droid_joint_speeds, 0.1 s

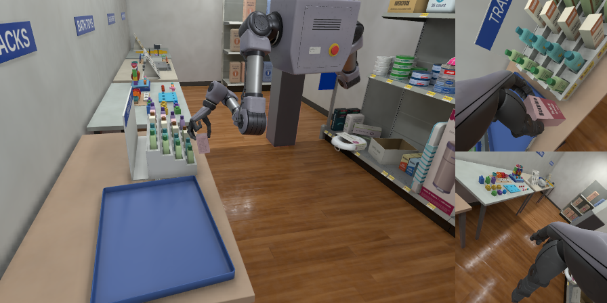R joints 24 37 132 -142 110 -155, 432 -248 468, 0 0 -100, 100 0 0, 96, tips 15 -12 123, 26 105 124, 5 106 125, -16 106 122, -40 102 103. L joints -29 10 128 -23 -104 64, 190 390 216, -34 -5 -94, -32 -93 16, 48, tips 15 -12 124, 23 -75 125, 5 -75 125, -12 -43 56, -28 -40 50. Torso joints 756. Base. Camera -977 758 742, 82 -36 -44, -38 -92 3

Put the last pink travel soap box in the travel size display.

[0.00, -0.01, 0.00, -0.01, 0.00, 0.00, 0.00, 0.000, 0.000, 0.000, 0.000, 0.000, 0.000, 0.000, 0.000, 0.000, 0.000, 0.000, 0.000, 0.000, 0.000, 0.000, 0.52, -0.06, 0.10, 0.16, -0.16, -1.07, 0.65, 0.000, 0.000, 0.000, 0.000, 0.000, 0.000, 0.000, 0.000, 0.000, 0.000, 0.000, 0.000, 0.000, 0.000, 0.000, 0.000, 0.000, 0.000, 0.00]
